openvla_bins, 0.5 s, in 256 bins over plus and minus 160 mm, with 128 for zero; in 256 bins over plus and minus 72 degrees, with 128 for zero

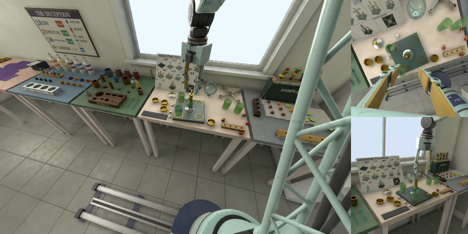R 94 -177 706, -1 66 75, 75 50 -43, 68. Base. Camera 660, 0 -66 -75

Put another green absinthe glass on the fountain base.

214 122 153 128 123 122 107 128 128 128
